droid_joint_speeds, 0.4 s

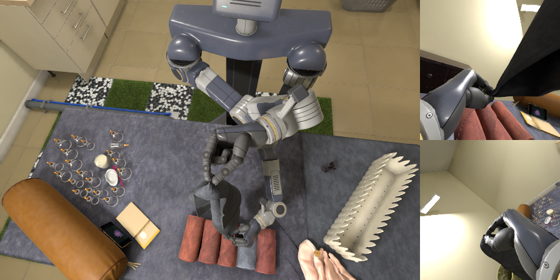R joints -54 92 9 51 -108 -93 126, 556 -19 729, 97 -26 -3, -26 -97 0, 0, tips 15 41 123, 16 56 125, 7 45 63, -10 43 56, -22 42 51. L joints -23 37 55 43 74 -61 -57, 655 21 152, 24 -93 -27, -89 -9 -46, 0, tips 12 -45 123, 21 -49 125, 6 -45 63, -10 -43 56, -22 -42 51. Torso joints 479. Camera 653 18 1135, -38 -13 -92, -16 99 -7

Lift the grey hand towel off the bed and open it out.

[0.04, -0.14, 0.02, 0.28, 0.06, 0.11, -0.07, 1.00, 0.000, 0.000, 0.000, 0.000, 0.000, 0.000, 0.000, 0.000, 0.000, 0.000, 0.000, 0.000, 0.000, 0.000, 0.000, -0.08, -0.08, -0.02, 0.27, -0.05, -0.01, 0.27, 1.00, 0.000, 0.000, 0.000, 0.000, 0.000, 0.000, 0.000, 0.000, 0.000, 0.000, 0.000, 0.000, 0.000, 0.000, 0.000, 0.000]
